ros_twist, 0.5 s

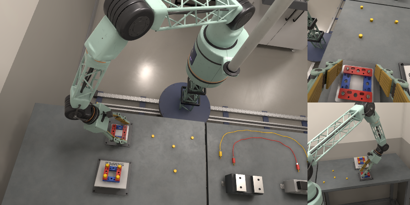R 498 538 54, -61 0 -80, 0 100 0, 95. Base. Camera 443 903 1226, -7 -43 -90, -99 -8 12

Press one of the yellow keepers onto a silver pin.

twist: {linear: {x: -0.053, y: -0.003, z: 0.044}, angular: {x: 0.01, y: -0.02, z: -0.09}}
gripper: {position: 0.055}
cmd_vel: {linear: {x: 0.000, y: 0.000}, angular: {z: 0.000}}
